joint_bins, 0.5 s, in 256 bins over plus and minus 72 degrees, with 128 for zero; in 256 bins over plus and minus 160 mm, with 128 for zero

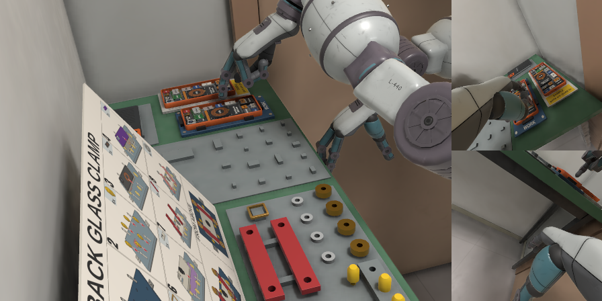R joints -16 13 -15 121 -6 -62 20, 351 -147 677, -9 -2 -100, 100 3 -9, 119, tips 21 -14 152, 30 130 154, 6 130 154. L joints 49 12 -67 107 3 -103 77, 565 -132 891, 0 0 -100, -98 -21 0, 0, tips 45 -96 117, 40 -136 150, 7 -50 81. Torso joints 553. Base. Camera 585 902 1407, 6 -84 -54, -99 1 -11

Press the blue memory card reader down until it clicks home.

128 128 128 128 128 128 128 255 128 128 128 128 128 128 128 128 128 126 129 127 125 126 132 128 0 128 128 128 128 128 128 128 128 128 128 128 128 128
